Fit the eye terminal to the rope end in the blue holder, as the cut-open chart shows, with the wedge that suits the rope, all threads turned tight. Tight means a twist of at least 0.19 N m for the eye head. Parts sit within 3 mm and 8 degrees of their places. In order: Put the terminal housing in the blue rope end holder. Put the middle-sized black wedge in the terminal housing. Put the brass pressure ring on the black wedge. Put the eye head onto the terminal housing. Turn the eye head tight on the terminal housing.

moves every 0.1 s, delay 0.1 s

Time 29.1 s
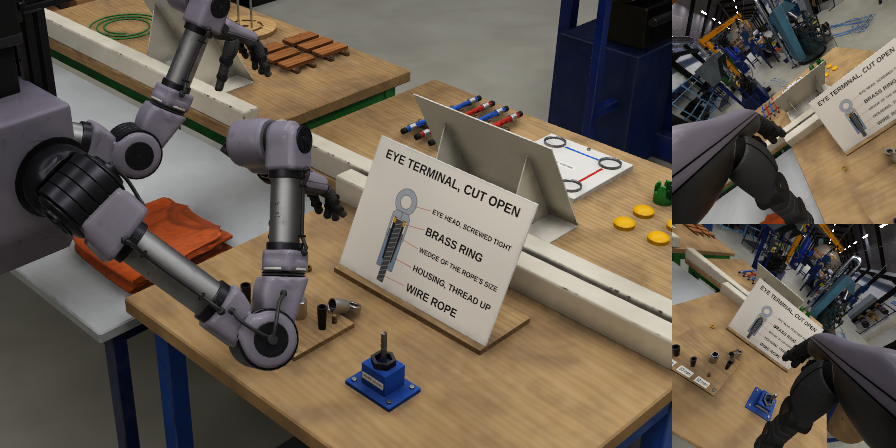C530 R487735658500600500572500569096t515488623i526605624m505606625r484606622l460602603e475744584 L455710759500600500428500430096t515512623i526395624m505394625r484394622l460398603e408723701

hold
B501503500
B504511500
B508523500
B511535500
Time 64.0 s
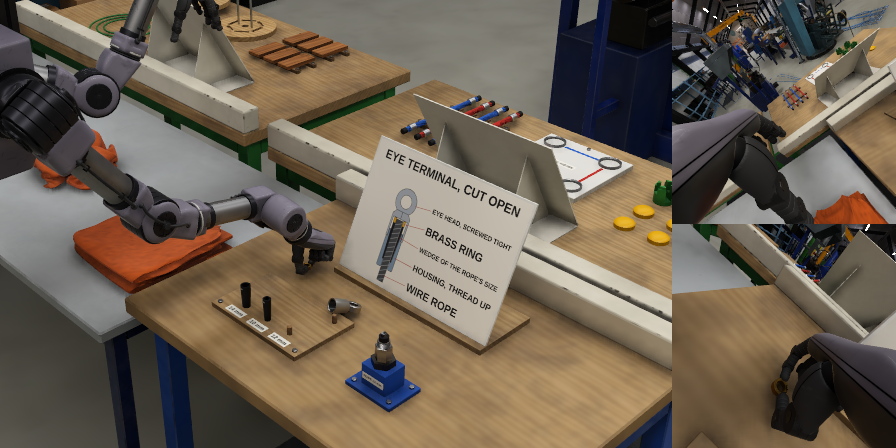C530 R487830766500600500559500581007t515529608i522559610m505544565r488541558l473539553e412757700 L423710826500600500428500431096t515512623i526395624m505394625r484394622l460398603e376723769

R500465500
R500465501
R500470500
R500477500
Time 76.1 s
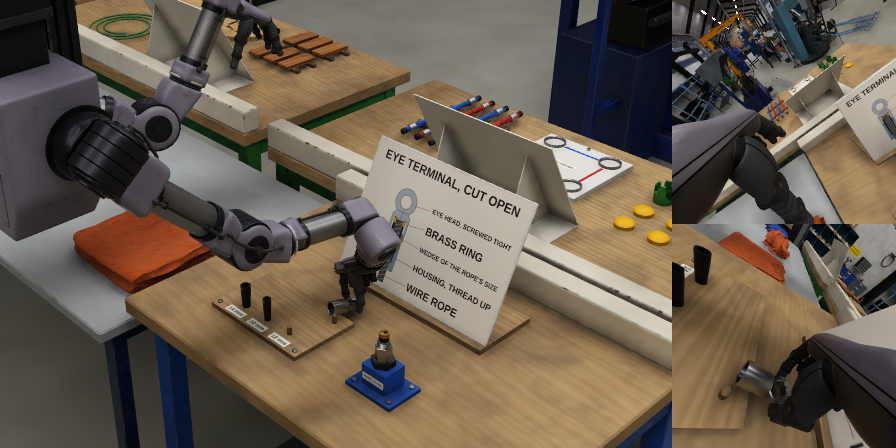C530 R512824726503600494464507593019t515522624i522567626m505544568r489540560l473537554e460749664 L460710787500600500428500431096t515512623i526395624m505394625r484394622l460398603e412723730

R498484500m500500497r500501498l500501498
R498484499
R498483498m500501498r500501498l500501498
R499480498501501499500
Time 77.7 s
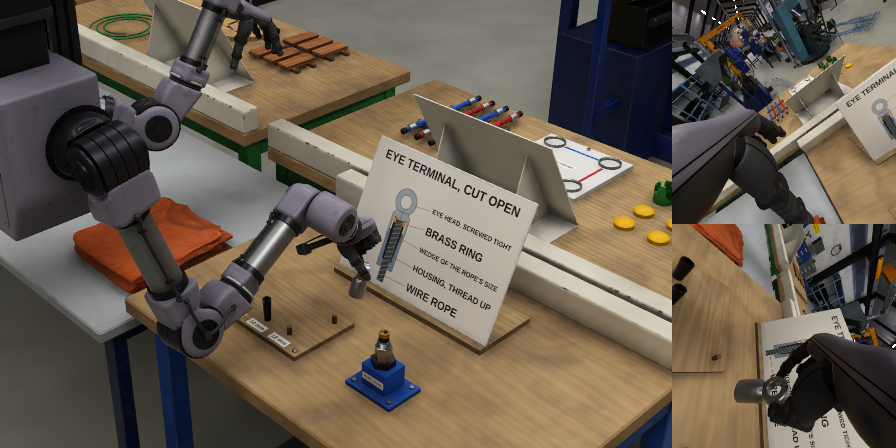C530 R517784696543590505498496600020t515521624i522567626m505545563r488542556l472539551e440770625 L460710787500600500428500431096t515512623i526395624m505394625r484394622l460398603e412723730

R507489456501512485500
R509491454501511485500
R509494454501510486500
R508499460500508489500
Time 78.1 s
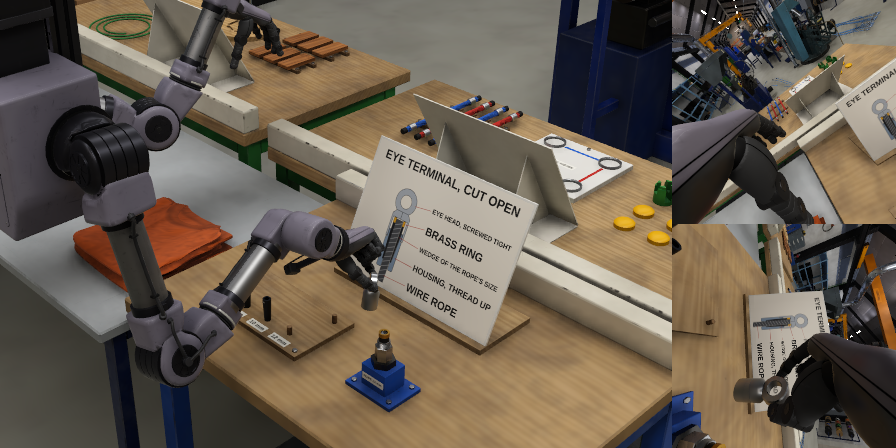C530 R521779677562578498514491599020t515521624i522567626m505545563r488542556l472539551e434770604 L460710787500600500428500431096t515512623i526395624m505394625r484394622l460398603e412723730

R507503467499506492500
R505507479499504494500
R502508488500503496500
R500506496
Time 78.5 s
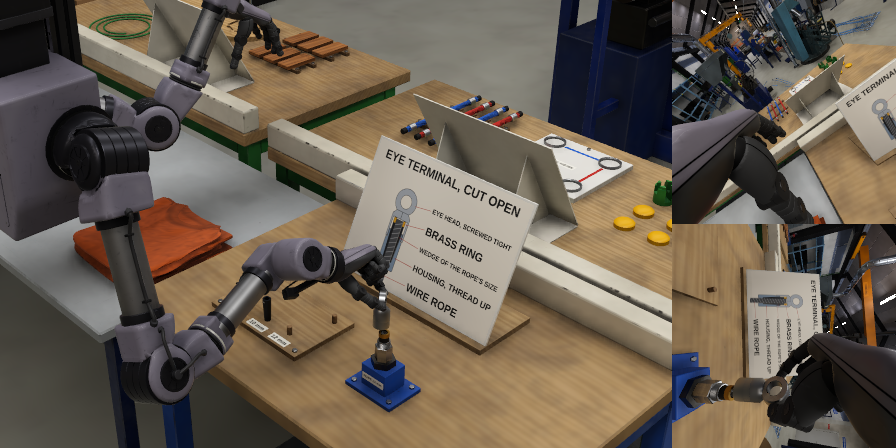C530 R525779663571570492521489597020t515521624i522567626m505545563r488542556l472539551e433764586 L460710787500600500428500431096t515512623i526395624m505394625r484394622l460398603e412723730

hold
hold
R500499500
hold
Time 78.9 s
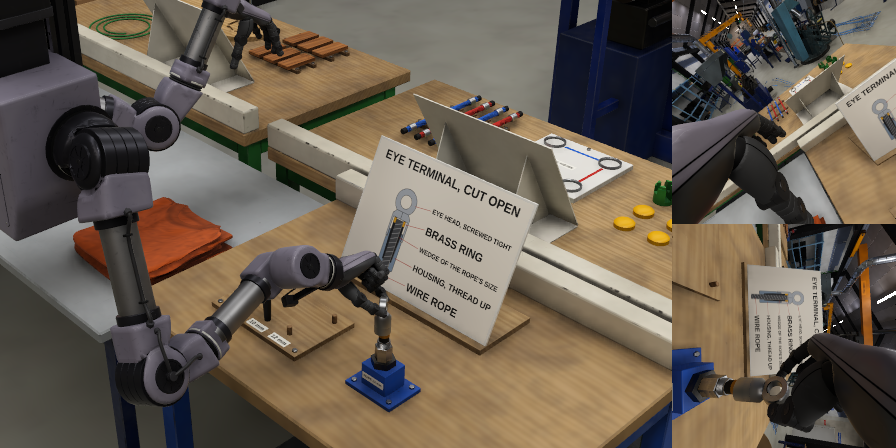C530 R525781662572569491523489597020t515521624i522567626m505545563r488542556l472539551e431764586 L460710787500600500428500431096t515512623i526395624m505394625r484394622l460398603e412723730

R501497500
R501496500501500499500
R502497500502499499500
R502501500503499499500
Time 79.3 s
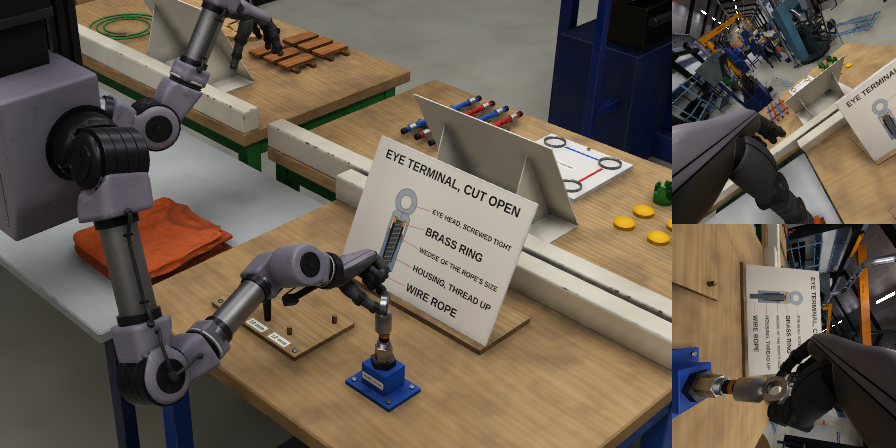C530 R525780662572568492522488597020t515521624i522567626m505545563r488542556l472539551e432763585 L460710787500600500428500431096t515512623i526395624m505394625r484394622l460398603e412723730

R502501500502499499500
hold
hold
R500501500500500501500
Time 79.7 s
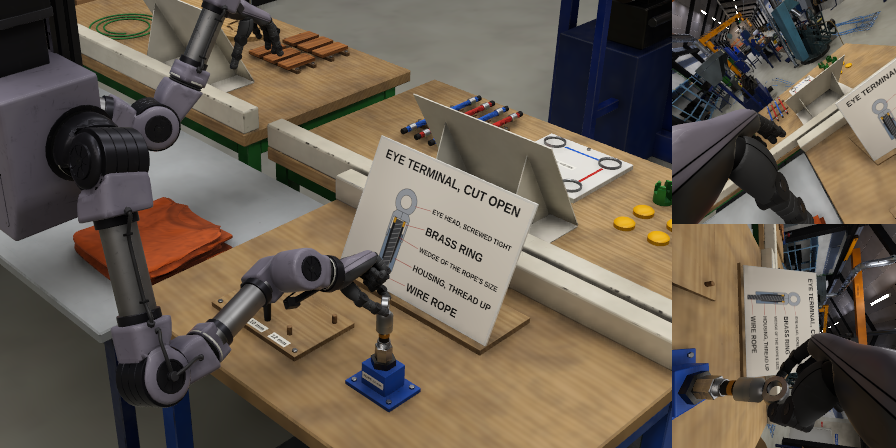C530 R526780662573568494521485597020t515521624i522567626m505545563r488542556l472539551e432762584 L460710787500600500428500431096t515512623i526395624m505394625r484394622l460398603e412723730

R500503500500500502500
R500505500
R500506500
R500507500
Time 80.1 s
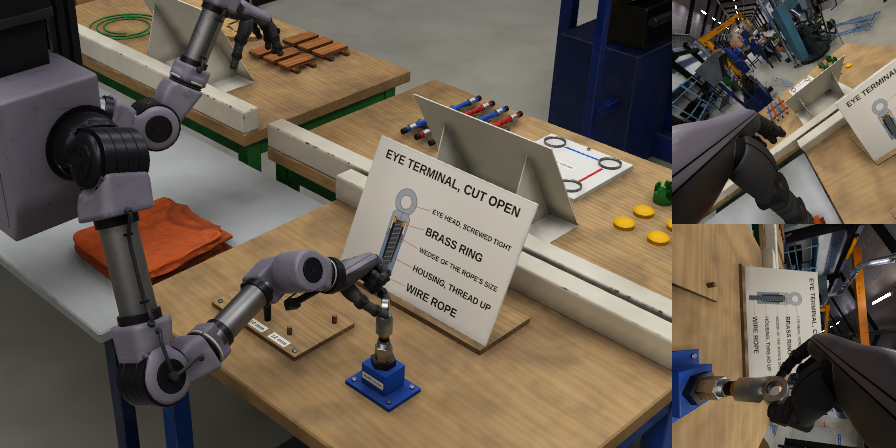C530 R526782662572569494521486597020t515521624i522567626m505545563r488542556l472539551e432762584 L460710787500600500428500431096t515512623i526395624m505394625r484394622l460398603e412723730

R500508500
R500508500
R499507500
R500507500
